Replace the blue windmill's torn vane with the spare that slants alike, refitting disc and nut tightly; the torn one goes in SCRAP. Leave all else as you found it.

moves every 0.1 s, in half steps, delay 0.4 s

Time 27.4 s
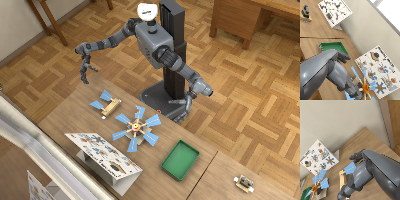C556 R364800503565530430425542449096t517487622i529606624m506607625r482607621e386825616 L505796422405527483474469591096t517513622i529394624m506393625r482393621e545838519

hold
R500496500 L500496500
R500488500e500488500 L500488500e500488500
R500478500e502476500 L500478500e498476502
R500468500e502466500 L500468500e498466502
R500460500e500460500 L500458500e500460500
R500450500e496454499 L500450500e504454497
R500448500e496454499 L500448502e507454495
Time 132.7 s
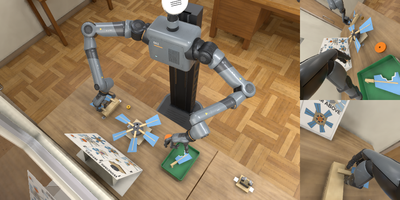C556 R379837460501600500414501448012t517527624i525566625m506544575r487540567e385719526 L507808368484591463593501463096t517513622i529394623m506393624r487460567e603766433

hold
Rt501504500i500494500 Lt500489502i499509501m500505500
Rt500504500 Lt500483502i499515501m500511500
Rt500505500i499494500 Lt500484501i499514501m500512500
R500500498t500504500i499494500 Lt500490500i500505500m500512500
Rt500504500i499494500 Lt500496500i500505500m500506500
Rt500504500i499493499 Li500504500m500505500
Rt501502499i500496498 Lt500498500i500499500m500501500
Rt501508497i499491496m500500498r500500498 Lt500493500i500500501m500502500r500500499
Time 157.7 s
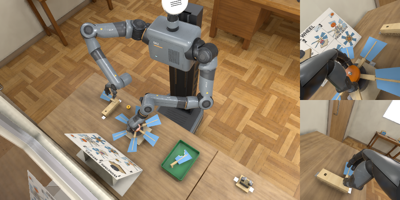C556 R402813469481597483421495561034t517521624i526572625m506572625r487540567e389711511 L444827413500600500587500549054t515490623i526421625m506420625r486457556e552795438

R544546489510492487500 L548458468489524505500r500501506
R525534493 L566470456487528504500r500501504
R510522497501498496500 L579482448486530502500r500500503
R504510499 L584488444486530502500r500500502
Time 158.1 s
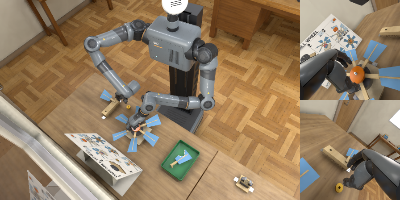C556 R420827465495600497415498553034t517521624i526572625m506572625r487540567e393721495 L446819411499600497590503543063t516494623i527414625m506414625r487459560e554794436

R502502500500500500500 L584490442486530502500
L586492440484530500500
L586492440484530500500
L586490440484530498500
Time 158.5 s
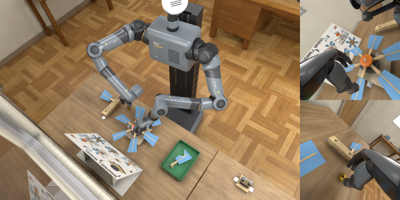C556 R425833464500600500414500550034t517521624i526572625m506572625r487540567e395728490 L463812399494599486598509518063t516493623i527414625m506414625r487460566e575786429

L586490440484530498500
L586492440482530498500
L584492442482528496500
L573492449484524496500
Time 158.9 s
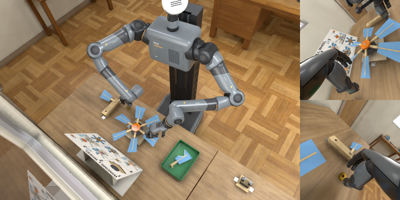C556 R425833464500600500414500551034t517521624i526572625m506572625r487540567e395728489 L482810386489596475599509494063t516493623i527414625m506414625r487460567e594771427

L562494458488520496500
L544496469492514497500
L529498480494510497500
L513500490
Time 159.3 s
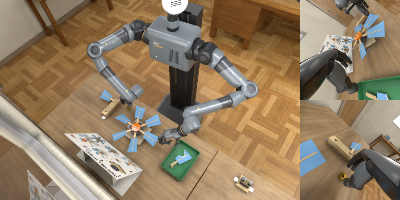C556 R425833464500600500414500551034t517521624i526572625m506572625r487540567e395728489 L500808373485593466596505472063t516493623i527414625m506414625r487460567e605756427

hold
hold
R500508502
R500516502
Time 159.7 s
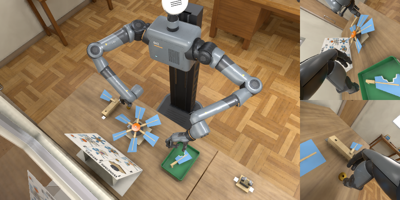C556 R425833464500600500414500551034t517521624i526572625m506572625r487540567e395728489 L508807368483591463593502464063t516493623i527414625m506414625r487460567e607752428

R500526502
R498532502
R500532502
R500530502
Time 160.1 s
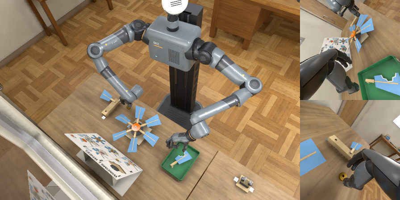C556 R425835465500600500414500551034t517521624i526572625m506572625r487540567e395729489 L507807368484591463593502464063t516493623i527414625m506414625r487460567e607752428

R500522502
R500514502
hold
hold
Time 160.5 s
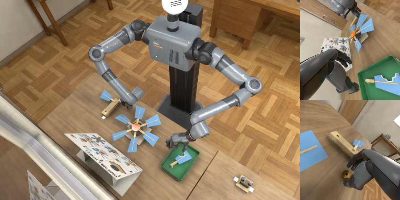C556 R425842465500600500414500551034t517521624i526572625m506572625r487540567e397734488 L507807368484591463593502464063t516493623i527414625m506414625r487460567e607752428

hold
R500502498
R500504498
R502506498
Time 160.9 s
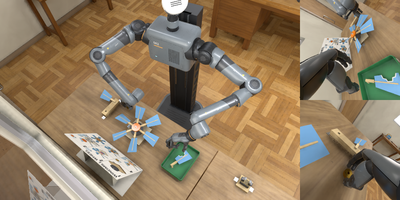C556 R425844465500600500414500551034t517521624i526572625m506572625r487540567e397735487 L507807368484591463593502464063t516493623i527414625m506414625r487460567e607752428

R502510500
R500510500
R500510500
R500500500i500501500
hold
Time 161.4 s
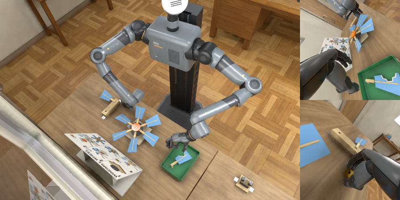C556 R425845465500600500414500551034t517521624i526572625m506572625r487540567e398737487 L507807368484591463593502464063t516493623i527414625m506414625r487460567e607753428

hold
hold
hold
hold
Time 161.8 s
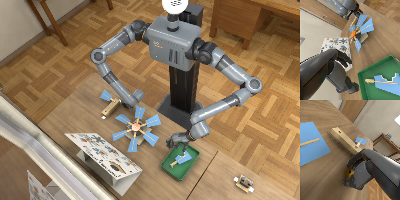C556 R425846465500600500414500551034t517522624i526572625m506572625r487540567e398737487 L508807368484591463593502464063t516493623i527414625m506414625r487460567e607752428

Rt500503500i500496500m500497500
Rt500505500i499495500m500495500
Rt500505500i499494500m500495500
Rt500504500i499494500m500495500
Rt500504500i499494500m500495500
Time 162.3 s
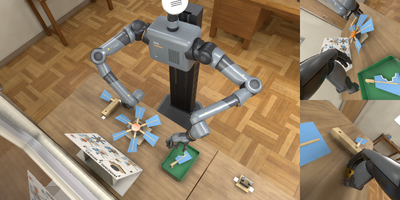C556 R425846465500600500414500551034t517522624i526572625m506572625r487540567e398737487 L507807368484591463593502464063t516493623i527414625m506414625r487460567e607753428

Rt500502499i500497499m500499499
Rt501508498i500496498m500498498r500500498
Rt501514497i500494498m500495498r500500497
Rt501514496i499493498r500500497
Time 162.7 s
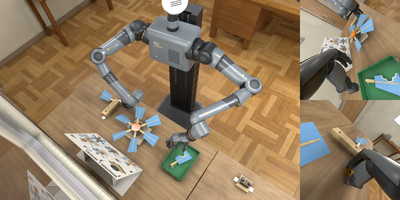C556 R425846465500600500414500551024t517526624i525567625m506567625r487540567e398737487 L507807368484591463593502464063t516493623i527414625m506414625r487460567e607752428

Rt501514496i499492498m500494498r500500497
R500496500m500493498r500500497
R500488500i499491498r500500497
R500474500500498500500r500500497
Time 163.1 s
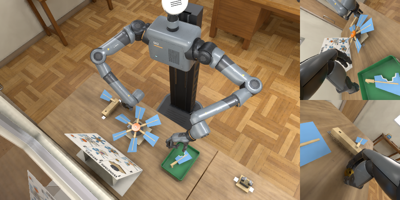C556 R425846465500600500414500551022t517527623i525566625m506566624r487540565e398737487 L507807368484591463593502464063t516493623i527414625m506414625r487460567e607753428

R500456500500496500500
R500434500500494500500r500501497
R500420500500490500500
R502414496500488500500
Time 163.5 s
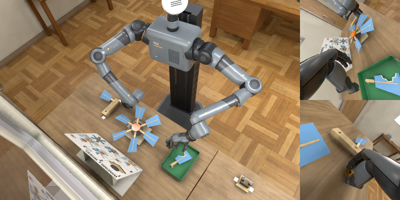C556 R425844465500600500414500550022t517528623i525566625m506566625r487540561e397735487 L507807368484591463593502464063t516493623i527414625m506414625r487460567e607753428

R506416487500488500500r500501499
R510430469500490500500
R518450452500490500500
R525472431502488500500
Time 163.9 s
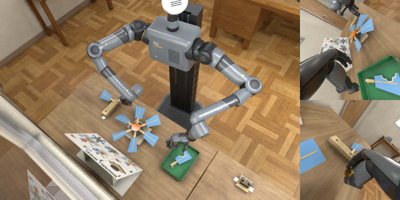C556 R425829464500600500411500545022t517528623i525566625m506566625r487541558e394723491 L507807368484591463593502464063t516493623i527414625m506414625r487460567e607753428

R531486415500486500500
R534494408500488500500
R536498406500488500500
R536500406498488500500
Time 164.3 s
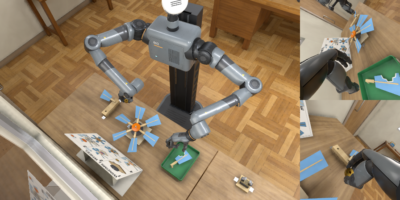C556 R428815456500600500407501537022t517528623i525566625m506566625r487542557e397717488 L507807368484591463593502464063t516493623i527414625m506414625r487460567e607753428

R534500408498488500500
R531504415498488500500
R526510427498490500500
R519514444498492500500
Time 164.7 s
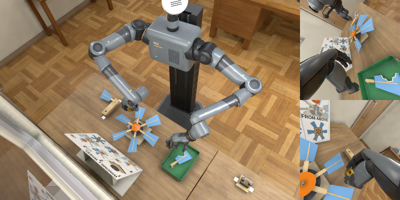C556 R435814438500600501404500529022t517528623i525566625m506566625r487542557e404719479 L507807368484591463593502464063t516493623i527414625m506414625r487460567e607752428

R513516463498494500500
R506514483
R501510494
hold
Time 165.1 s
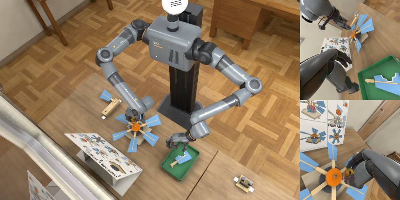C556 R442816418500600501402500521022t517528623i525566625m506566625r487542557e416724467 L507807368484591463593502464063t516493623i527414625m506414625r487460567e607752428

R500502500
hold
hold
hold
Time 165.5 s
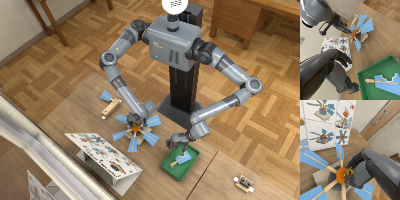C556 R444818414500600500402500519022t517528623i525566625m506566625r487542557e418726466 L507807368484591463593502464063t516493623i527414625m506414625r487460567e607752428

R498502500
R498506500
R500508502
R500508502
R500510500
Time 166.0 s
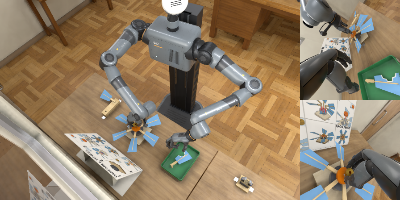C556 R444819414500600500402500519022t517528623i525566625m506566625r487542557e418726466 L507807368484591463593502464063t516493623i527414625m506414625r487460567e607753428

R500510500
R500508500
R500508500
R500508502
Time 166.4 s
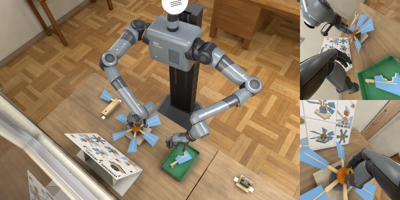C556 R443821414500600500402500519022t517528623i525566625m506566625r487542557e418727466 L507807368484591463593502464063t516493623i527414625m506414625r487460567e607753428

R500508500
R500500500
hold
R500500500
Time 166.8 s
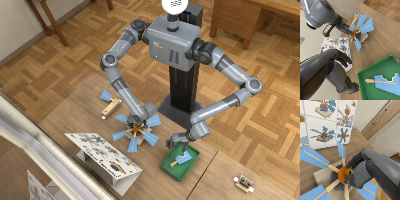C556 R443822414500600500402500519022t517528623i525566625m506566625r487542557e419728465 L507807368484591463593502464063t516493623i527414625m506414625r487460567e607753428

hold
hold
hold
R500500500500524500500
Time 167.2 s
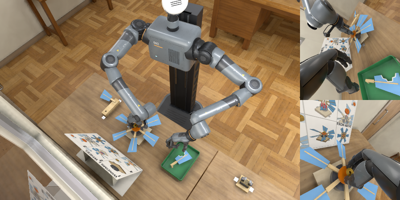C556 R443823414500600500402500519022t517527623i525565625m506566624r487542557e419728465 L507807368484591463593502464063t516493623i527414625m506414625r487460567e607753428

R500500500500554500500t502517496i499491498m500492497r500501499
R498500500500578500500i499491497
R498500500500594498500t503517495i499490497
R498500500500600498500
R498500500500602498500t503518495
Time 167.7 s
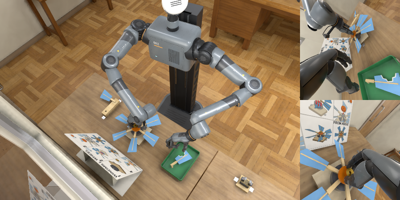C556 R443823414500600500407500538022t516527623i525565625m506566624r486542557e420731465 L507807368484591463593502464063t516493623i527414625m506414625r487460567e607753428

R498500500500602500500
R498500502500602500500
R498500502500600498500
R498500502500600498500
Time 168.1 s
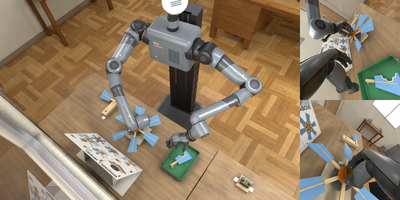C556 R443823414500600500458500591021t517528623i525565625m506566624r486543556e424741464 L507807368484591463593502464063t516493623i527414625m506414625r487460567e607752428

R498500502500602500500
R498500502500602500500
R498500502498600500500
R498500502498602500500
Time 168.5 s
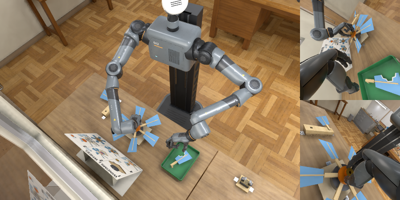C556 R443823415500600500534500594021t517528623i525565625m506566624r486543556e420748468 L507807368484591463593502464063t516493623i527414625m506414625r487460567e607752428

R498500500498602498500
R498500500498602498500
R498500502498602500500
R498500500498602500500
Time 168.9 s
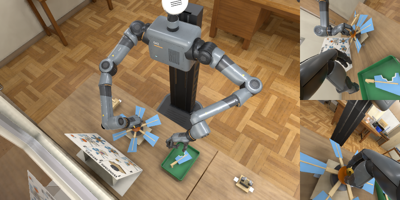C556 R443823415499600500590501544021t517528623i525566625m506566624r486543556e407753481 L508807368484591463593502464063t516493623i527414625m506414625r487460567e607753428

R498500500498602500500
R498500500498598500500
R498500500498582500500e474444527
R498498500496564499500
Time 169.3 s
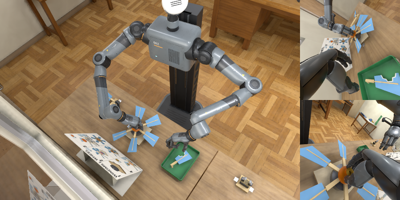C556 R444823415500600501594501467021t517528623i525566625m506566624r486543556e395753499 L508807368484591463593502464063t516493623i527414625m506414625r487460567e607753428

R498498500496536499500
R498498500498510500500t501516495
hold
hold
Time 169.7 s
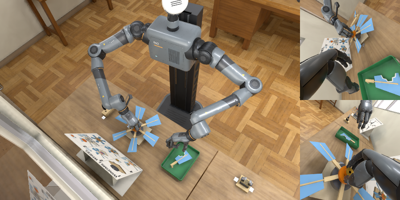C556 R444823415500600501561501420021t518528623i525566625m506566624r486543556e390746506 L508807368484591463593502464063t516493623i527414625m506414625r487460567e607752428

R500500500500500500500
hold
hold
hold
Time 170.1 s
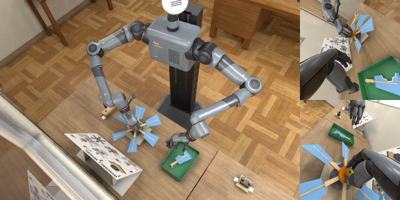C556 R444823415501600500552500414021t518528623i525566625m506566624r486543556e389742506 L507807368484591463593502464063t516493623i527414625m506414625r487460567e607752428

R500500500500500500500
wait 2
Rt500516495
Rt500512497i500493498m500494498
R498500500500498502500t500503499i500498499m500498499
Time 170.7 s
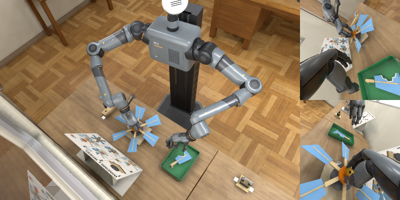C556 R444823415502600500551500414021t517528623i525566625m506566624r486543556e389742506 L507807368484591463593502464063t516493623i527414625m506414625r487460567e607752428

R498498500498498504500t500499500i500501500m500501500
Rt500499500i500501500m500501500
R498500500500494500500t500498500i500502500m500502500
R500500500500470500500t500498500i500502500m500502500
R500500500500446500500t500495500i501505500m500505500r500499502
R498502500500424500500r500498506e520556486
R500502500500408500500i500502500r500497506
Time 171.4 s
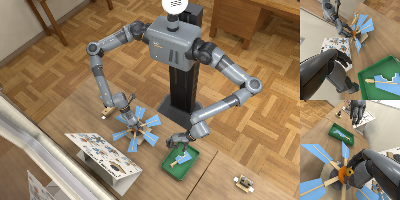C556 R444823415500600499553500415025t517526623i525568625m506567625r486543556e389742506 L508807368484591463593502464063t516493623i527414625m506414625r487460567e607752428

R500502500500400502500r500498506
R500498498500396502500t499500500r500500505
R500500498500396502500
R500500498500396502500r500500502
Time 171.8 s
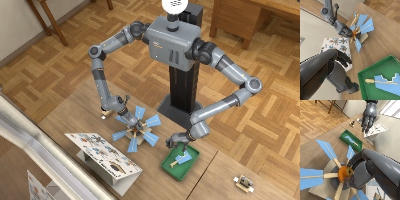C556 R443823415500600500580500440033t517522623i526573625m506571625r487542559e392750505 L507807368484591463593502464063t516493623i527414625m506414625r487460567e607752428

R500500498500396502500
R502500498499398504500
R500500500499396504500
R500500500499396504500
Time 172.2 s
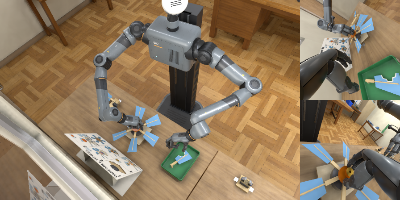C556 R443823415501600499597499523035t517521623i526573625m506572625r487541566e404753485 L507807368484591463593502464063t516493623i527414625m506414625r487460567e607752428

R500500498499396506500
R498498498499396506500
R498498498499396504500
R498500500498396504500
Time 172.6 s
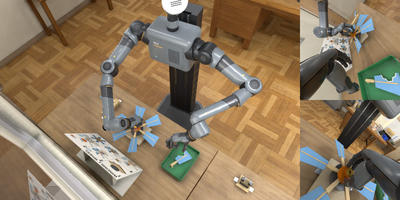C556 R443823415502600499553499585035t516521623i526573625m506572625r487540566e418749470 L507807368484591463593502464063t516493623i527414625m506414625r487460567e607752428

R498500500498396504500
R498500500498398504500
R500500500500398502500
R500498500500396502500
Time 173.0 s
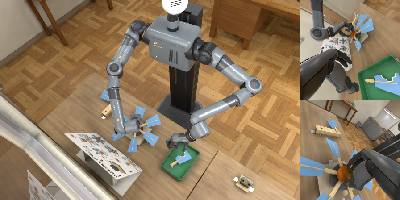C556 R444823415502600500487500599035t516521623i526573625m506572625r487540566e424744465 L507807368484591463593502464063t516493623i527414625m506414625r487460567e607752428

R500498500500398502500
R500498502500398502500e467458520
R500498502500400500500
R500500502500400500500
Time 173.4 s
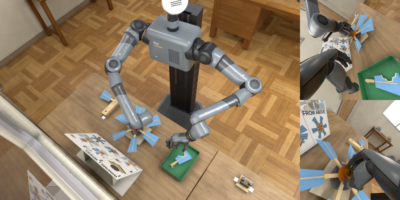C556 R444823414501600500414501552035t516521623i526573625m506572625r487540566e421732464 L507807368484591463593502464063t516493623i527414625m506414625r487460567e607753428

R500500502498398500500
R500498502498398500500
R500498502500398500500
R500498500500402500500
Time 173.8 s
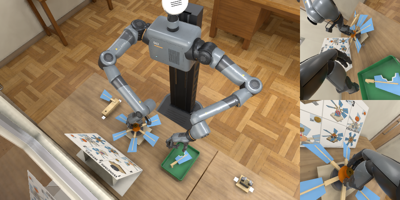C556 R444823414500600500403500476035t516521623i526573625m506572625r487540566e413722469 L507807368484591463593502464063t516493623i527414625m506414625r487460567e607753428

R498498500498416500500
R498500500498436500500e487474523
R498500500500464500500
hold
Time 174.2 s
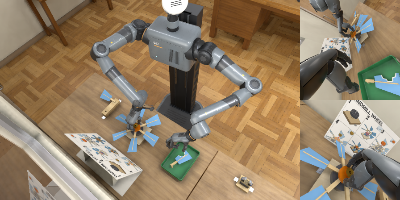C556 R444823415500600500441500419035t516521623i526573625m506572625r487540566e407715476 L507807368484591463593502464063t516493623i527414625m506414625r487460567e607753428

hold
hold
R500498498t500502500i500496500m500497500
R500496498t500505500i499494500m500495500
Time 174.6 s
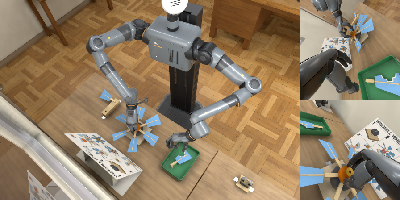C556 R443823415499600500486500401035t516521623i526573625m506572625r487540566e404709481 L507807368484591463593502464063t516493623i527414625m506414625r487460567e607752428

R500496500i499494500m500495500
Rt500504500i499494500m500495500
Rt500499500i500498500m500495500
R500500500500504498500t501500500i500497499m500499500
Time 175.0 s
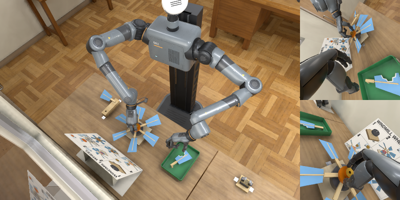C556 R443823415500600500486500401032t517522623i526571625m506571625r487540566e404709481 L507807368484591463593502464063t516493623i527414625m506414625r487460567e607752428

R500500500500526498500t501507498i500494498m500498498r500500499
R500500502500554500500t501515497i499492498m500495498r500500497
R502500500500578500500t502520495i499490497m500492497
R502500500500594500500t502518495r500500497
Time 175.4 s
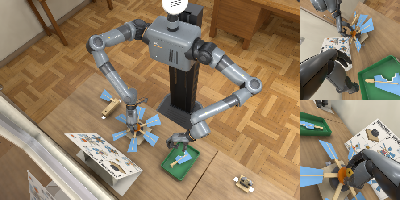C556 R443822415500600500485500401026t517524624i525566625m506566625r487540566e404709482 L507807368484591463593502464063t516493623i527414625m506414625r487460567e607752428

R500502500500602500500t503518495i499489497m500491497r500500497e540536453
R500502500502604500500r500500497
R500500500502604500500r500500497
R500502500502602500500
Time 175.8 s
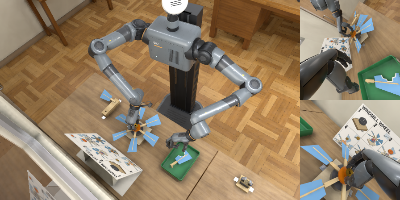C556 R444822415501600500443500418022t516527623i525565625m506566624r487540564e405714478 L507807368484591463593502464063t516493623i527414625m506414625r487460567e607752428

R500502500500602500500r500501497
R500500500500602498500
R500502500500602498500
R500502500500602498500r500501499
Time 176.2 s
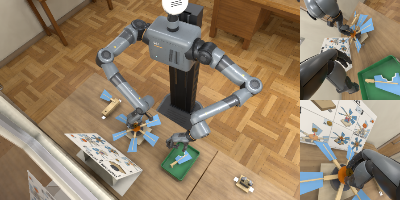C556 R443822414500600500401500483022t516527623i525565625m506565624r487540560e414723469 L508807368484591463593502464063t516493623i527414625m506414625r487460567e607753428

R500502500500600500500
R500502500500602500500
R500502500500602498500
R498502500500602498500
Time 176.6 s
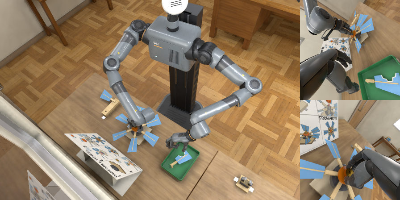C556 R443822414500600500418500558022t516527623i525565625m506565624r487541557e421734465 L507807368484591463593502464063t516493623i527414625m506414625r487460567e607753428

R498502500498602500500
R498502500498602500500
R498502500498602498500
R498502500498602498500
